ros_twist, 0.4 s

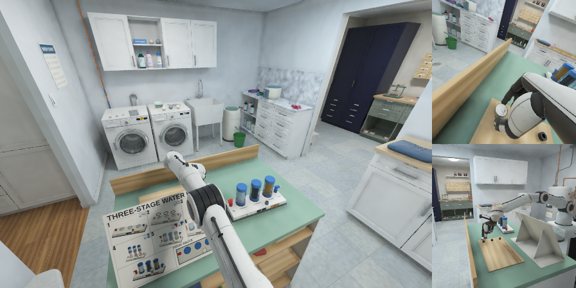R 888 100 911, 25 6 -97, 22 -98 0, 21, tips 22 37 176, 22 97 178, 9 61 105, -14 57 94, -30 55 85. Base. Camera 32 139 1644, 86 -18 -48, -20 -98 0

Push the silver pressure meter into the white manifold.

twist: {linear: {x: 0.000, y: 0.000, z: 0.000}, angular: {x: 0.00, y: 0.00, z: 0.00}}
gripper: {position: 0.004}
thumb: {thumb_x: 0.002, thumb_y: 0.013, thumb_z: -0.005}
index: {index_x: 0.002, index_y: -0.014, index_z: -0.004}
middle: {middle_x: 0.000, middle_y: -0.001, middle_z: -0.011}
ring: {ring_x: 0.000, ring_y: 0.001, ring_z: -0.009}
little: {little_x: 0.000, little_y: 0.002, little_z: -0.009}
cmd_vel: {linear: {x: 0.000, y: 0.000}, angular: {z: 0.000}}
